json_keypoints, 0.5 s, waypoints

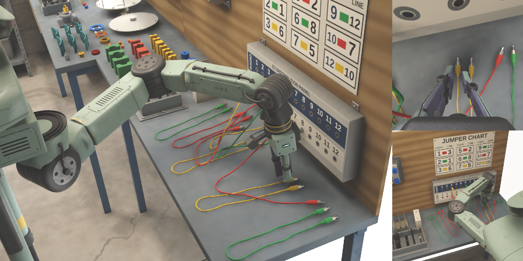R 760 -193 36, 13 -3 -99, -29 -96 -1, 18. Base. Camera 177 -955 829, 34 75 -56, 88 -46 -9
{"arm": {"points": [743.7, -189.0, 154.6, 765.0, -175.0, 35.8, 754.2, -211.2, 35.6]}, "base": [0.0, 0.0, 0.000]}

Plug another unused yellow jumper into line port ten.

{"arm": {"points": [742.5, -188.9, 137.5, 763.8, -174.9, 18.7, 753.0, -211.1, 18.5]}, "base": [-0.1, 0.0, 0.000]}
